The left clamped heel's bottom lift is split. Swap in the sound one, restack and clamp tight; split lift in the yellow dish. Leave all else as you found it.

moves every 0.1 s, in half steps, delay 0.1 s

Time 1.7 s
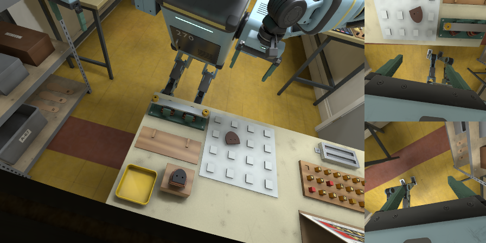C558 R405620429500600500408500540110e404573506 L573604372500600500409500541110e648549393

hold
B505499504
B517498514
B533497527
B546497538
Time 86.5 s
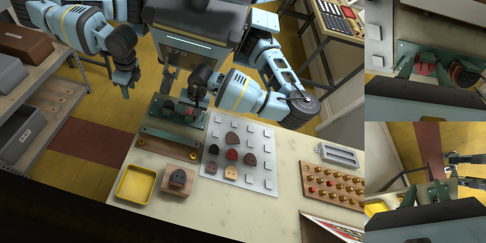C558 R470640365500600500522500598046e398588394 L531658358500600500403500522053e603600330

L500458500
L500436500
L504434496
L509452487
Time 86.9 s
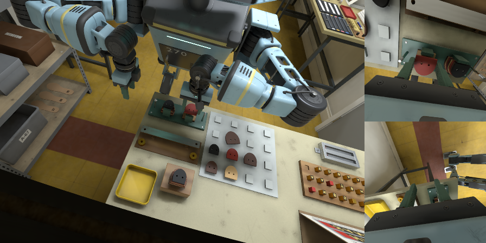C558 R470640365500600500522500598046e398588394 L531648358500600500403500522053e603595330

L525474473
L541490454
L557498437e575500522
L564500428
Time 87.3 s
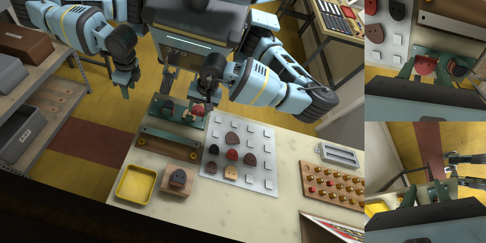C558 R470640365500600500522500598046e398588394 L538643350500600500403500522053e611592332

L566500424
L566500424
L568500424502500500500
L568500424
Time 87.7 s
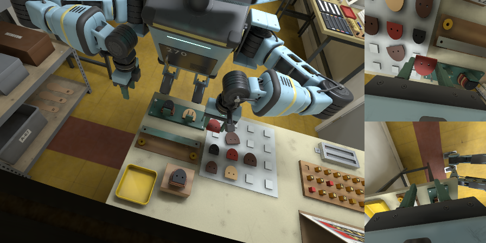C558 R470640365500600500522500598046e398588394 L552643333500600500403500523053e627594339

L568502424
L566506424e535500524
L566514424
L568524422
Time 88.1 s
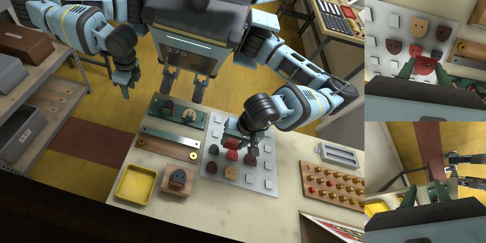C558 R470640365500600500522500598046e398588394 L567644316500600501403499522053e637596345

L568534424
L568540424
L560542433
L547542447
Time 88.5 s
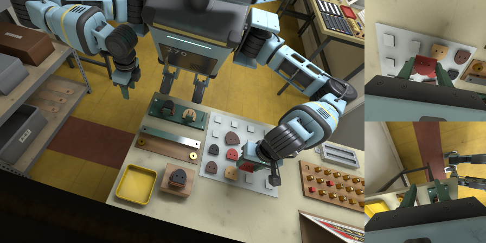C558 R470640365500600500522500598046e398588394 L582651299500600501403499522053e641599348

L530540464
L515536481
L504530494
L498520500
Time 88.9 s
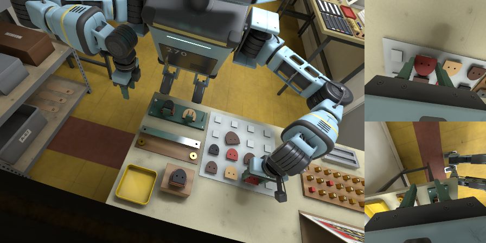C558 R470640365500600500522500598046e398588394 L588660293500600500402500522053e642602348

L498510502
hold
L500502500
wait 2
L500502500500500500514
hold
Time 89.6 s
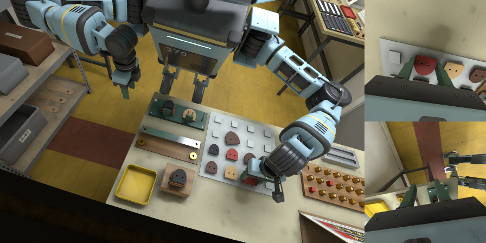C558 R470640365500600500522500598046e398588394 L587661293500600500403500522053e642604348

hold
hold
L500494500e500492500
L500484500e498486496
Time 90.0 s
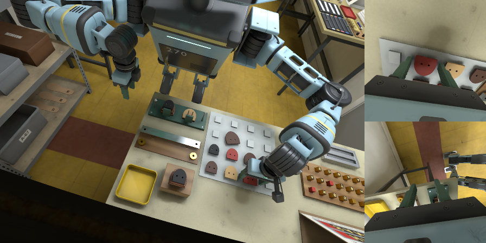C558 R470640365500600500522500598046e398588394 L588662293500600500403500522067e642604348

L496466504
L489446513
L473432528
L457434548
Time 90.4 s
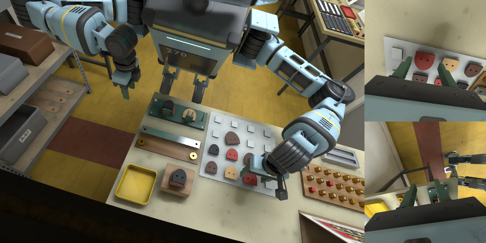C558 R470640365500600500522500598046e398588394 L586654294500600500403500522067e642600348

L443444563
L436464572
L432482576e485488489
L432494576e479486485
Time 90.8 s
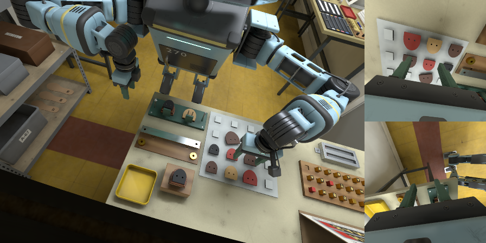C558 R470640365500600500522500598046e398588394 L575643307500600499403500523067e640597347

L432500576
L432502576
L432500576
L432498576500500500500
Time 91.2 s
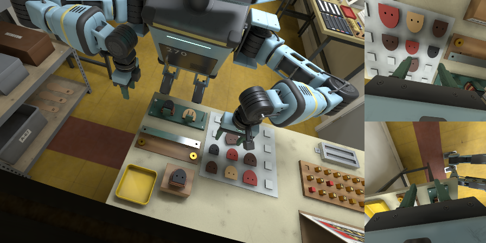C558 R470640365500600500522500598046e398588394 L560642324500600500403500522067e634595343

L432500576e442488469
L432500578e436486469
L434500576e430490470
L432500574e418486472
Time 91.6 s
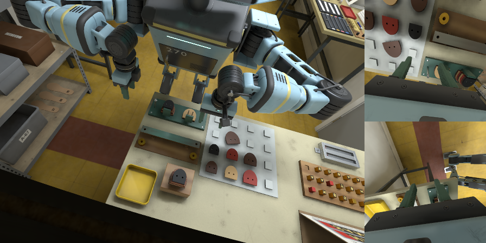C558 R470640365500600500522500598046e398588394 L545642341501600500403501522067e622592336

L442504565e425490478
L455510553
L470530536500500502500
L485546515
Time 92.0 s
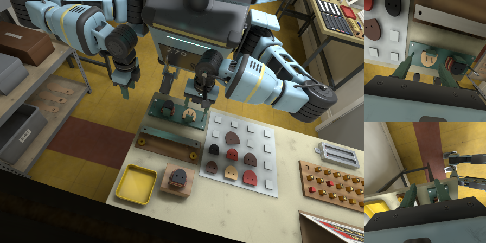C558 R470640365500600500522500598046e398588394 L533643356501600500403501522067e606591331

L496558504
L500562502
L502554500
L502536500
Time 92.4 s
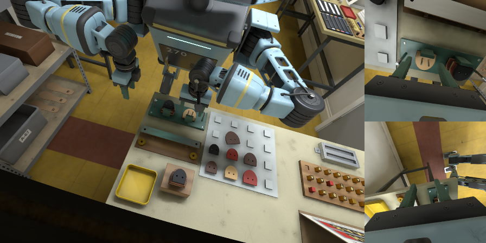C558 R470640365500600500522500598046e398588394 L531655358500600500402500522067e603598330

L500520500
hold
hold
hold
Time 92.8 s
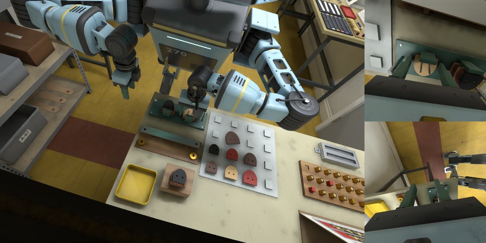C558 R470640365500600500522500598046e398588394 L531660358500600500402500522067e603601330

hold
L500500500500500500484
hold
hold
hold
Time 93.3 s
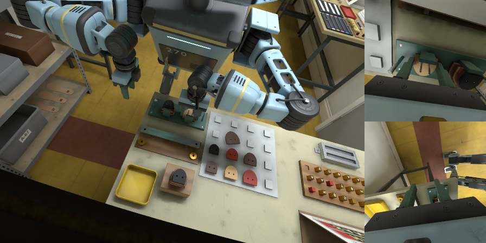C558 R470640365500600500522500598046e398588394 L531660358500600500402500522056e603601330

L500498500
L500486500500500500492
L500468498
L500444498
L500428500e502454502
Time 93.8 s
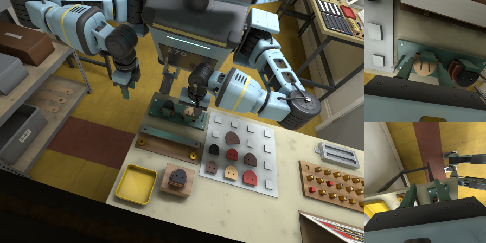C558 R470640365500600500522500598046e398588394 L531657358500600500403500522056e603599330

L502440500e500458504
L506462498e508476504
L523482489e530492506
L547496481e555500515
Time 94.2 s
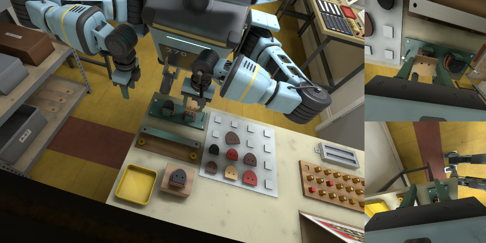C558 R470639365500600500522500598046e398588394 L531644358500600500403500522056e604591331

L571498474
L588500467
L598504464502500498500
L598498463
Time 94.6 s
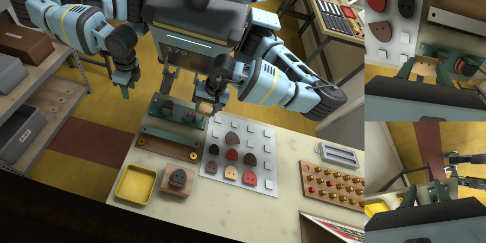C558 R470640365500600500522500598046e398587394 L546644352499600500403500522056e621593336

L600500462
L600500462500500500500
L598500462
L598500463
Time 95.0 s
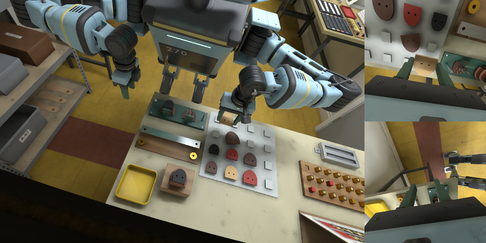C558 R470640365500600500522500598046e398587394 L568644343500600500403500522056e644596351

L596500463
L596502463
L598508461502500500500
L598516462
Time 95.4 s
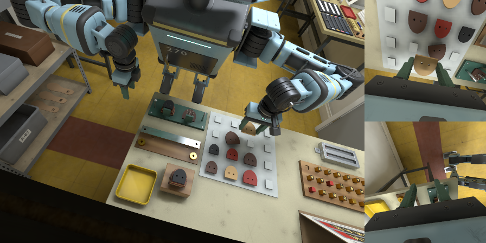C558 R470640365500600500522500598046e398587394 L589644335500600500403500522056e659598367

L592536465
L580554469
L559562477
L535560486
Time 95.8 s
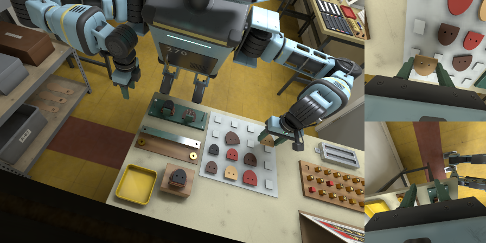C558 R470640365500600500522500598046e398587394 L609651327500600501403500522056e665600380

L516546495
L504528500
L500512500
hold
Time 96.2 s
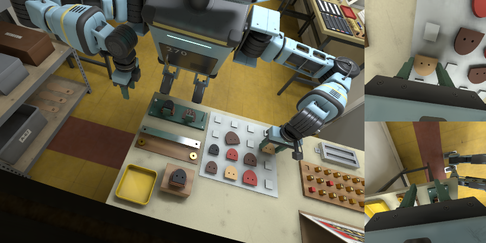C558 R470640365500600500522500598046e398587394 L614661325500600500403500522056e666601382

L498502500
hold
L498502500500500500514
hold
hold
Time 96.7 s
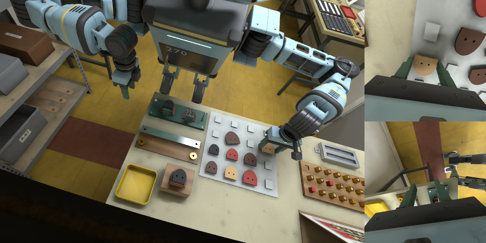C558 R470640365500600500522500598046e398587394 L614662325501600500403501522068e666601382

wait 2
L500496500
L500490500
L498484500
L494478502
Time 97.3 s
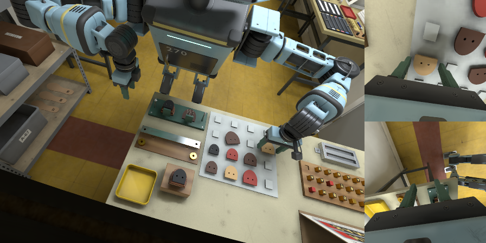C558 R470640365500600500522500598046e398587394 L614661325500600500403500522070e666601382

L478474507
L459472514
L435470526
L416470533
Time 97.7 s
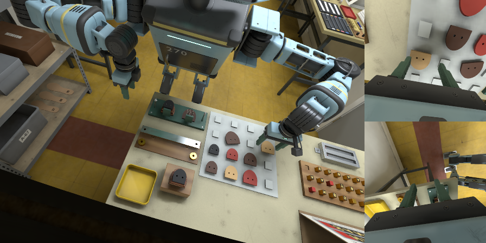C558 R470640365500600500522500598046e398587394 L609656327500600500403500522070e665600380

Re500500502 L406470535e471490442
L404472535500500500500e464482434
L404470535
L402470538
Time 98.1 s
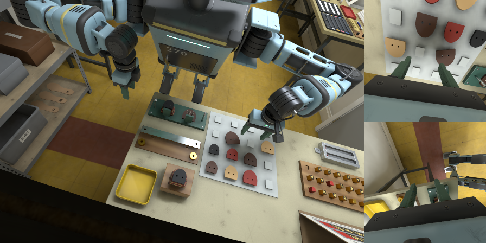C558 R470640365500600500522500598046e398588394 L590649334500600500403500522070e659599368

L402470538
L404474537500500500500
L404478535
L404484535e410474433
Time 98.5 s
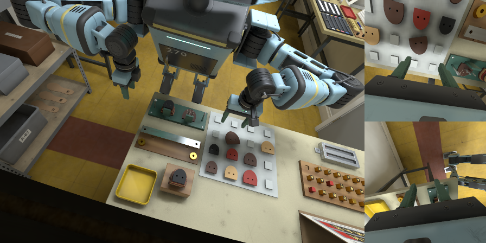C558 R470640365500600500522500598046e398588394 L568643343501600500403501522070e644595351

L402490535
L404496535498500502500
L406502537
L414504533
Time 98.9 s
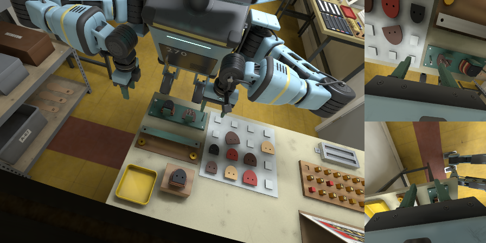C558 R470640365500600500522500598046e398588394 L547640351500600500403500522070e622590337

L431514526500500500500
L453530517e445508485
L476548509e473520491
L494562502e490532497
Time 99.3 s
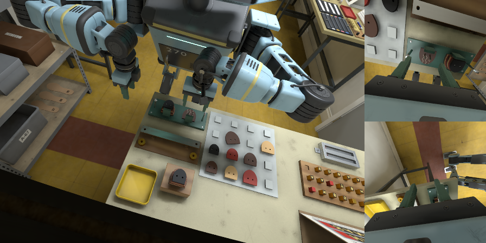C558 R470640365500600500522500598046e398588394 L531644357501600500403501522070e604591331

L500568500
L502564500
L502548502
L500528500
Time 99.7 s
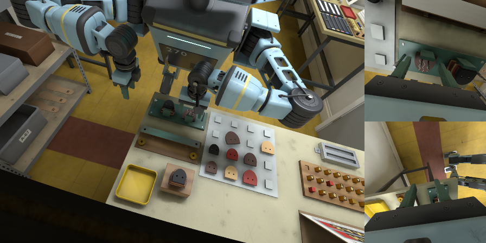C558 R470640365500600500522500598046e398587394 L531658358500600500402500522070e602599330

L500512500
hold
hold
hold
L500500500500500500484
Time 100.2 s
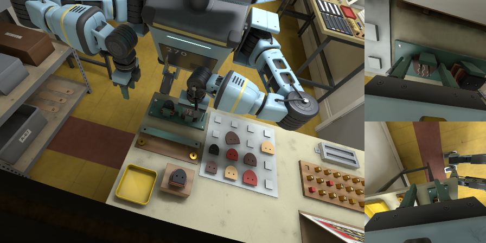C558 R470640365500600500522500598046e398587394 L531661358500600500402500522070e602601330

hold
hold
hold
L500496500
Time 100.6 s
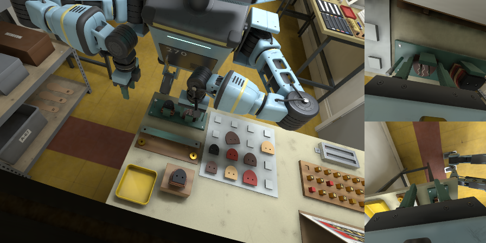C558 R470640365500600500522500598046e398587394 L531661358500600500402500522059e602601330

L500488500500500500492
L500474498
L500460498
L500448500
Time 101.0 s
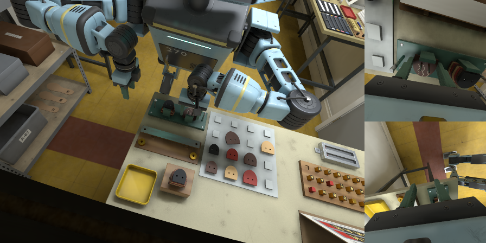C558 R470640365500600500522500598046e398587394 L531657358500600500403500522059e603599330

L498442500
L496440496
Re502500500 L491440486e498460504
L482442469
